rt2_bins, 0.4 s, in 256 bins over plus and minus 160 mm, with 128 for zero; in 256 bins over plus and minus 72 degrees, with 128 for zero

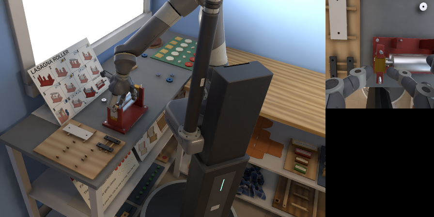R 253 363 1009, 16 8 -98, 64 -77 4, 25, tips 0 -25 175, 30 96 175, 0 23 178, -30 97 176. Base. Camera -822 657 1870, 71 -35 -62, -38 -92 8

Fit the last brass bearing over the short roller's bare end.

0 127 128 129 128 128 128 207 128 128 128 128 128 128 128 129 128 128 128 128 128 128 128
